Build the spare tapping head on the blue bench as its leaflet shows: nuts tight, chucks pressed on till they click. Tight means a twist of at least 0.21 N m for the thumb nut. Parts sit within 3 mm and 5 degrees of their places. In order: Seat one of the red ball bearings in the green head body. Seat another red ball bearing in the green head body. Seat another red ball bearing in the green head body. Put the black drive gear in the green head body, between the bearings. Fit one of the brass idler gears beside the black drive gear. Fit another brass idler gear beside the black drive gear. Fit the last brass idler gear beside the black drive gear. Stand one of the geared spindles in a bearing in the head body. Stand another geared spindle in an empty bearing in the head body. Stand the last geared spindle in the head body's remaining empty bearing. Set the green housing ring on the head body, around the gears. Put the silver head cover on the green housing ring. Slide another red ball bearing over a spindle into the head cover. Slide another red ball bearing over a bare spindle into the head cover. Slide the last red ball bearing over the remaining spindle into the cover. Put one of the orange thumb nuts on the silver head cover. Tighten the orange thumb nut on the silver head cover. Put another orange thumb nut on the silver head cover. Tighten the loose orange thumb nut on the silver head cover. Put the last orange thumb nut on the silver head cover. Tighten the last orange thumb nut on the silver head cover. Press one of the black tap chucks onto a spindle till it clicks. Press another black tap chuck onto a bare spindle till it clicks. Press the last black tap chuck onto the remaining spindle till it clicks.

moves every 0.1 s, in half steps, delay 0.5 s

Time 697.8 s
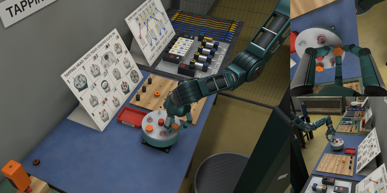C543 R528687412501600499539499408028t500477652i519511652m482511652e589630431

R499500502497400501500t500502500i498499500m501499500
R499500502499438502500t500504500i497498500m503498500
Rt500504500
Rt500504500i496498500m503498500
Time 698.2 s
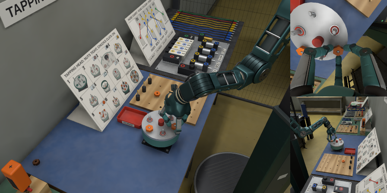C543 R528687412501600500594499465032t500475652i521512652m480512652e599638438

R500500500498510499500t500502499i497498499m502499499
R500500500498548499500t500507497i490494495m508495496
R503502499501586498500t500511494i485491491m514492492
R501500498503604499500t500512495i485491492
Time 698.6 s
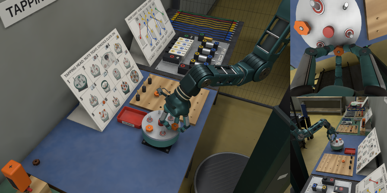C543 R528687412500600500598500522028t500477652i520511652m481511652e604641444

R501500498502610501500t500512495
R501498498502610501500i486492493
R501498498500610500500t500511495
R501498498501610498500
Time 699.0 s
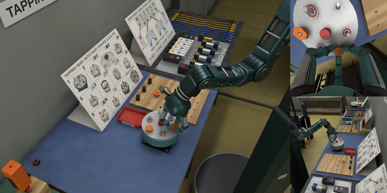C543 R528687412501600499600499499025t500479652i518510652m483510651e603641443

R501498498501602498500t500509496i489494495m510494495
R500498500501562498500t500503499i496498499m503498499
R503498499501514498500t500499500i501500500m499500500
R503498499501458498500t500499500m499501500
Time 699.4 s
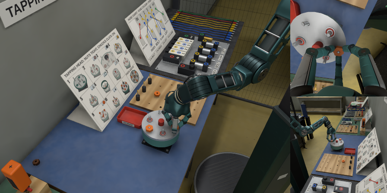C543 R528687412500600499568499427024t500479652i518510651m483510651e597636436

R503500499500414500500t500498500i501501500m499501500
R502500501500394500500t500498500i502501500m498501500
R502500501500390500500
R500500500499390502500
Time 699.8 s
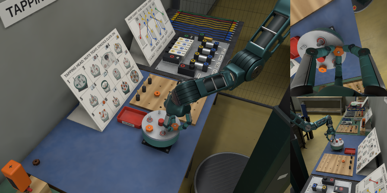C543 R528687412500600499518499402025t500479652i518511652m483510651e588629430

R499500502499390502500
R501500503499392502500
R499500502499400502500t500502500i499499500m500500501
R499500502499438502500t500505500i497498500m502499501
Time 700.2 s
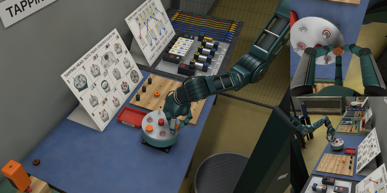C543 R528687412501600499572499430030t500475652i520512652m481511651e595635434

hold
Rt500504500i501500500m504498500
R500502500498510499500t500503498i496498498m504498498
R502502501499548497500t500505498i492496497m506497497
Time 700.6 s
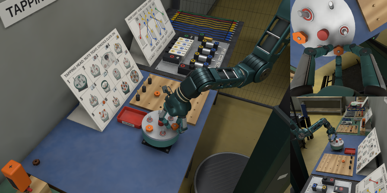C543 R528687412500600500600500504032t500475652i521512652m480512651e603640442

R502500501501586498500t500505497i490494496m507496496
R500500500503604499500t500507497i490494496m508496496
R501500498502610501500t500509496i489494495m509495495
R503500499502610501500t500510496i488493494m511494494
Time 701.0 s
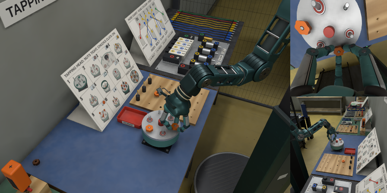C543 R528687412500600500598500521027t500479653i520512652m482510652e604641444

R503500499500610500500t500511495i487492493m512493494
R500500500501610498500t500512495i486492493
R503498499501600498500
R503498499501562498500m513493493
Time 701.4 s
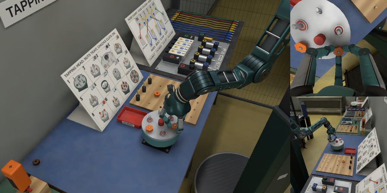C543 R528687412501600499592499460025t500479652i518511652m483510651e601639440

R503498499501524498500
hold
hold
hold
